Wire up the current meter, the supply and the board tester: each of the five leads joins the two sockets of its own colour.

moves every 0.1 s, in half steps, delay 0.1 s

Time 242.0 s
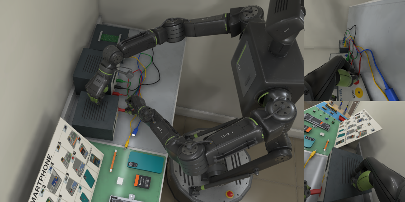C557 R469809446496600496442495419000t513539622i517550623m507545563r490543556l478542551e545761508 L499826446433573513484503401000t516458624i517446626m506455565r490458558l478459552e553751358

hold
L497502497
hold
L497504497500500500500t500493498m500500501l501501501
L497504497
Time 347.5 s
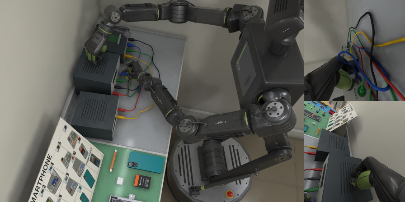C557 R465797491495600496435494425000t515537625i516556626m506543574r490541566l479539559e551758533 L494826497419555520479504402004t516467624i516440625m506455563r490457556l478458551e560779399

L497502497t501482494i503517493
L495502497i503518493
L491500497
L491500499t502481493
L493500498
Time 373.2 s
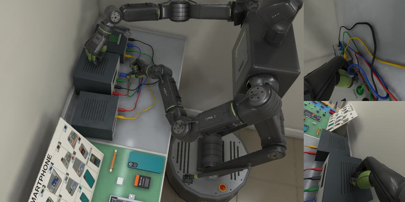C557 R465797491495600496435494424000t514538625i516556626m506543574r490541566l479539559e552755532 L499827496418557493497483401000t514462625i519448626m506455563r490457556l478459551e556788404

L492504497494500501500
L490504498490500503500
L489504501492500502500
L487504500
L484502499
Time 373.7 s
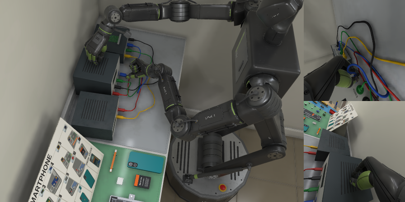C557 R465797491495600496435494424000t514538624i516556626m506543574r490541566l479539559e552755532 L499828496417555489498478402000t514461625i523450626m506455563r490457556l478459551e555787406

L481500498
Rt502498501 L479498499
L477500498
hold
hold
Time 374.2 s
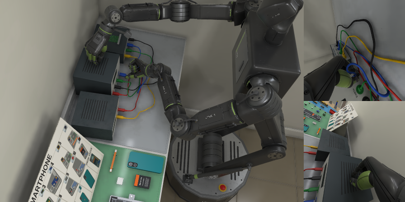C557 R465797491495600496435494424000t514538624i516556626m506543574r490541566l479539559e552755532 L498828496418556489498478402000t515461625i522451625m506455563r490457556l478459551e555787406

hold
R500538500 L481500503
L479498504
Rt503498502 L477498503
L475498504
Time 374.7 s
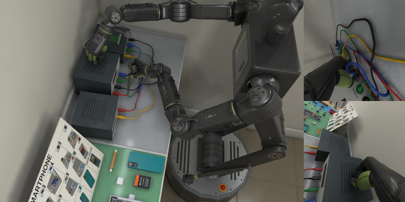C557 R465797491495600496435494424000t513538624i516556626m506543574r490541566l479539559e552755532 L497828496418556489498478402000t516461625i522452625m506455563r490457556l478459551e555787406

Rt503497502 L473498505
L470500504
hold
Rt504496501
hold
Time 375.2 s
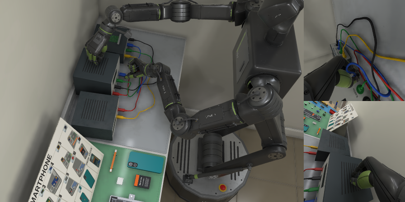C557 R465797491495600496435494424000t513538624i516556626m506543574r490541566l479539559e552755532 L497828496418556489498478402000t517461625i522453625m506455563r490457556l478459551e554786407

hold
Rt505496501 L470498504
R498538501 L469496505
L464496505
L462498504
L459498503
R500538500t506496501 L459496503
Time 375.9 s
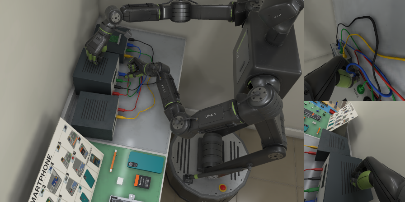C557 R465797491495600496435494424000t512538624i516556626m506543574r490541566l479539559e551755531 L496827497418556489498478402000t518462625i522453625m506455563r490457556l478459551e554786408

R498540501
Rt507496502
hold
Rt506495502
Rt506495502
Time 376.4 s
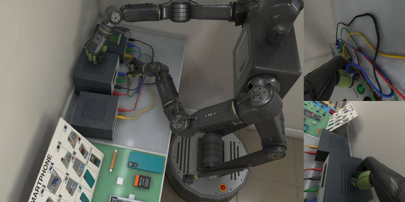C557 R465797491495600496435494424000t514539624i516556626m506543574r490541566l479539559e551755531 L496827497418556489498478402000t519461625i522452625m506455563r490457556l478459551e554785408

hold
Rt506494502 Lt498483494i497512495
L475498499
L486500498t497484495i497512495
Rt506494502 L498500496
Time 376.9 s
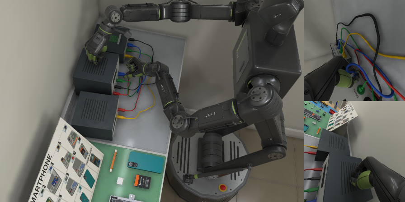C557 R465797491495600496435494424000t514538624i516556626m506543574r490541566l479539559e551755531 L496828497418556489498478402000t517461625i520450625m506455563r490457556l478459551e554786408

L509500496
L509498496t501488496i501509496m500500501r500500501l500500501
R508538498 L508496498t502498498i500499499m500501506r500502504
Lt502507500i499489501m500501509r500502508l501502504
R507536496t501495501 Lt501509500i498485501m500499508r500501505l501502507
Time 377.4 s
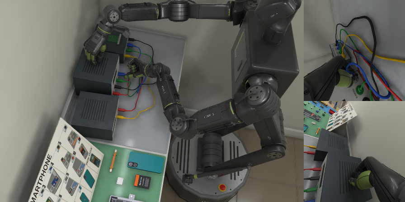C557 R464797492496600496435494424000t518537624i516556626m506543574r490541566l479539559e551755532 L497828497417555489498478402000t514461624i517449625m506456566r490458558l478459552e555787406

Lt500509500i498483500m500500506r500500502
R507536496t501495502 Lt500505500i499491498r500500502
Rt501495502 Li500499499l500500502
hold
Lt500499500r500500502
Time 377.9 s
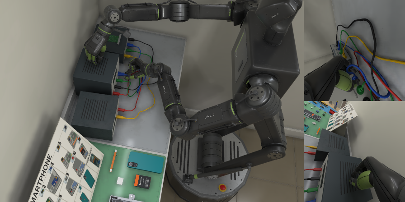C557 R464797491495600496435494424000t516537625i516556626m506543574r490541566l479539559e551755532 L498828497417555489498478402009t515470624i515435625m507456574r490459564l479461559e555787406

L496502497t500497500i500503500r500501502
Lt500495500i501506500
Lt500495500i501506500
Rt501496501 Lt500495500i501506500
Lt500495500i501506500
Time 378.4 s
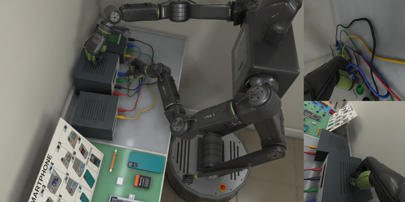C557 R464797491495600496435494424000t515537625i516556626m506543574r490541566l479539559e551755532 L498828497417555489498478402001t515465624i516442626m507456574r490460566l479461559e555787406

Lt500496500i501506500
Lt500495500i501506499
Lt500495500i501507498
Lt500498499i500504499
Lt500493497i500508497m500500499r500500498l500500499
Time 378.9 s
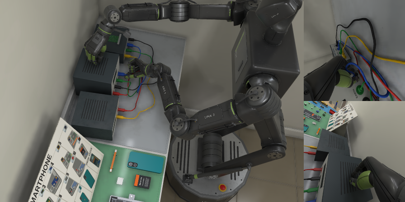C557 R464797491496600496435494424000t515537624i516556626m506543574r490541566l479539559e551755532 L498828497417555489498478402000t515461625i517448626m507456574r490460566l479461559e555787406

Lt500491496i501511496m500500497r500500497l501500497
Lt501490497
Lm500500497r500500497
Lm500500497r500500497l501500498
Lm500500497l500500498
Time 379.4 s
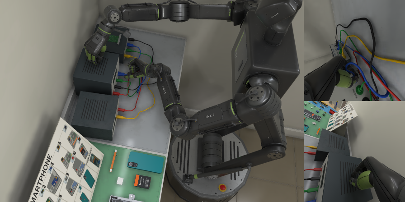C557 R464797491496600496435494424000t515537624i516556626m506543574r490541566l479539559e551755532 L497828497417555489498478402000t515459624i517450625m507456570r490460563l479461556e555787406

L500496500m500500497r500500497l500500498
Lm500500497r500500497l500500498
L501496502
Lm500500497r500499497l500499498
L500496500t501490496i502511496m500500497l500499498
Lt501489496i502512496
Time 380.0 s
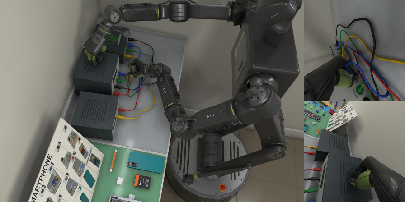C557 R464797491496600496435494424000t515537624i516556626m506543574r490541566l479539559e551755532 L498828497417555489498478402000t515459624i517450625m507456565r491460558l479460553e555787406

Rt501497501 Lt501490496i502511496
Lt500495498i500504498m500500503r500500502l500500502
Lt500504499i499493500m500501507r500500506l500501505
Rt500497501 L501496497t500508500i498486501m500502508l500501504
Lt499508500i498486500m500501507l501502504
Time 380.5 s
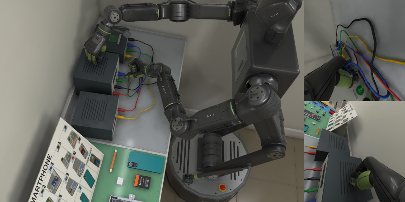C557 R464797491496600496435494424000t515537624i516556626m506543574r490541566l479539559e551755532 L498828497417555489498478402000t516462624i517449625m507457568r491460561l478460555e555787406

Li498488499m500499504r500500502l501501503
Lt500502500i500497499m500499502r499500502
Lm500499501
Li500502501r500500502l500500501
L499498498r500500502
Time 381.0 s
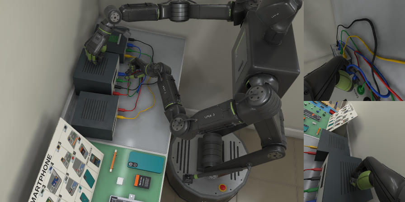C557 R464797491496600496435494424000t515538624i516556626m506543574r490541566l479539559e551755532 L498827497417555490498478402007t515469624i516437625m507457574r490460564l479461559e555787406

L499494498t500496500i500503500
Li501505500l500499501
Lt500496500i501505500
L497500499t500496500i501504500
Lt500496500i500505500
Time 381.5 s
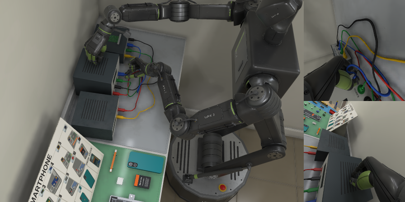C557 R464797491496600496435494424000t515538624i516556626m506543574r490541566l479539559e551755532 L498827497417555489498478402001t515465624i516442626m507456574r490460566l479461560e555787406

Li500505500
Lt500496500i500505500
Lt500498500i501504499
Lt500492498i501508497m500500499r500500498l500500498
Lt501487496i502513495m500500497r500500497
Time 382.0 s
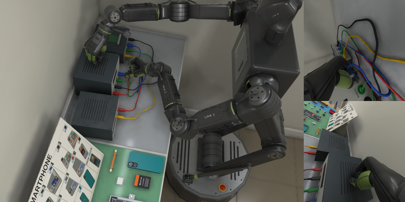C557 R465797491496600496435494424000t515538624i516556626m506543574r490541566l479539559e551755532 L498827497417555489498478402000t515463625i516445626m507456574r490460566l479461560e555787406

Lt501486495i502514495l501500497
Rt501497502 Lm500500497r500500497
Lm500500497r500500497l501499497
Lm500500497
Rt501496501 Lm500500497r500500497l500500498
Lm500500497r500500497l500500498
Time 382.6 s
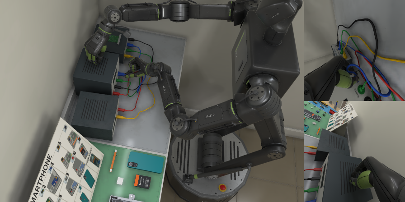C557 R465797491496600496435494424000t515538625i516556626m506543574r490541566l479539559e551755532 L498827497417555490498478402000t515462625i516445626m507456568r490460561l479460555e555787406

hold
Lm500500497r500499497l500499498
hold
L496502497
Lm500499498r500499499l500499498
Rt502496501
Rt502495501
Lr499499499
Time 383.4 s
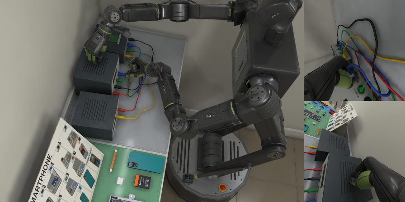C557 R464797491495600496435494424000t515538624i516556626m506543574r490541566l479539559e551755532 L498827497417555490498478402000t515462625i516446626m507455563r490458556l478458551e555787406

hold
L498500496
L501500497e496496497
L504502498
L506502499
hold
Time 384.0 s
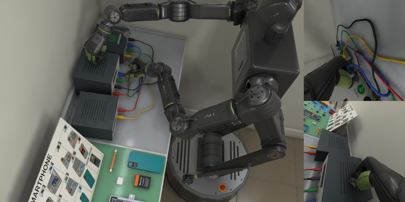C557 R464797491496600496435494424000t516537624i516556626m506543574r490541566l479539559e551755532 L498827497417555489498478402000t515461624i516445626m507455563r490458556l478458551e555787406

Rt501496502 L506500499
hold
Rt500496502
Rt500493502i499503500
R505522497t501480502i499515500 L500500500
R507500496t502463500i499526500 L494500501
R509466491t503457498i499525500 L494498501
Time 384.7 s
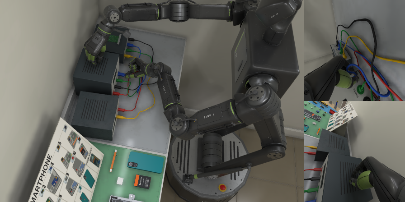C557 R464796490497600496435495424014t516527626i515569626m506543574r490541566l479539559e551755532 L498828497418556490498478402000t515462624i516446626m507455563r490458556l478458551e555787406

R511430486t503462496 Lr500499500
R514406475t499494498 Lt501490497i502510497m500500501r500500501l500500501
R516404470t499510501 L499496498t500499499i500500499m500502504r500500503l500501503
R514420470t499515501 L514488497t500507500i499492500m500503507r500502508l500501505
R512440474 L536478500t500504500i499494500m500500506r500501506l501502505
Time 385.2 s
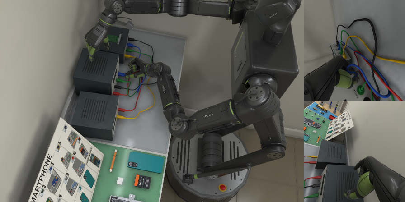C557 R467775485496600496435494424044t517505625i515584625m506543574r490541566l479539559e550747533 L498827497417555489498478402000t515463624i516444626m507457567r490458559l478459553e555787406

R510466484t498504500 L551458503t500512500i499487499m500500504r500501503
L553438507t500521500i499479500m500501503r500500502l500500502
R504496498 L546426511t500523500i500477500m499500502r500500502l500500502
L540424513i500483500m499500502
R502498499 L534436514m500499503r500500502
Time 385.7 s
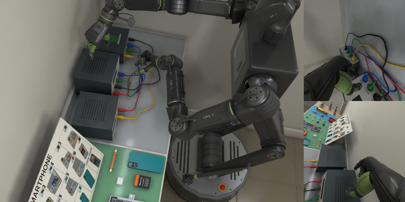C557 R468771483496600496435495424040t515509625i515585625m506543574r490541566l479539559e549745533 L511811499417555490498479402035t515488625i515418626m506457572r490459564l478460558e554786406

L529454512m500499502l501500501
L517472507r500501501
L508488503
Ll500501501
hold
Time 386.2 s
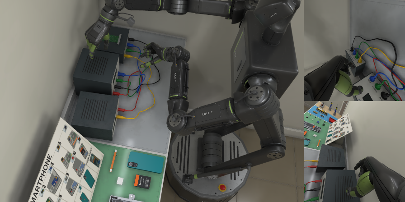C557 R468771483496600496435495424040t515509625i515585625m506543574r490541566l479539559e550745533 L515805501417555489498478402040t515491625i515416625m506456574r490460566l478461560e553784409

hold
hold
L504498498
L506496499
hold
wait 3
